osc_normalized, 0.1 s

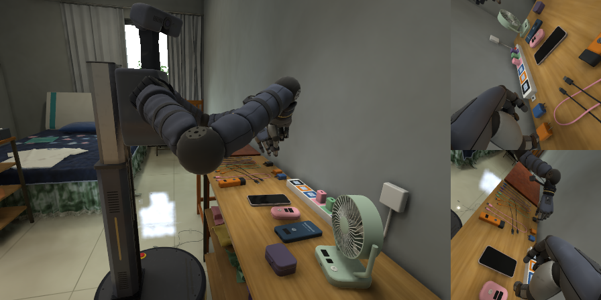R 457 -278 238, 9 -4 -99, 22 98 -2, 23, tips 15 21 124, 15 73 126, 6 43 74, -9 40 66, -21 39 59. L 576 64 125, 38 5 -92, -16 99 -1, 27, tips 16 -17 124, 15 -76 126, 6 -43 74, -10 -41 65, -22 -39 59. Base. Camera 139 -950 442, 21 94 -28, 98 -21 3

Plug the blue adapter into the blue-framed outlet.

[-0.095, 0.013, 0.055, 0.012, 0.034, -0.030, 0.53, 0.000, 0.000, 0.000, 0.000, 0.000, 0.000, 0.000, 0.000, 0.000, 0.000, 0.000, 0.000, 0.000, 0.000, 0.000, 0.073, -0.093, -0.070, 0.004, -0.043, -0.018, 0.43, 0.000, 0.000, 0.000, 0.000, 0.000, 0.000, 0.000, 0.000, 0.000, 0.000, 0.000, 0.000, 0.000, 0.000, 0.000, 0.000, 0.000, 0.000]
